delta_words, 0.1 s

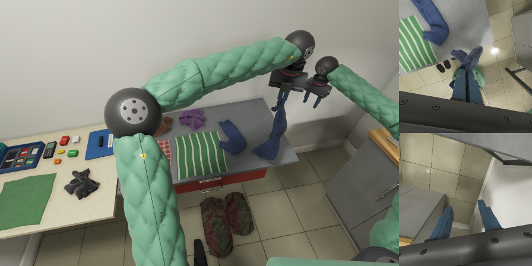R 519 734 806, 0 100 0, -60 0 80, 47. L 263 513 578, 0 100 0, 91 0 -41, 3. Base. Camera 1645, -6 75 65, 100 7 0

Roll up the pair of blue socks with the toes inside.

R right 0 L right 4 down 4 away 1 ccw 1 close 2 B500500500
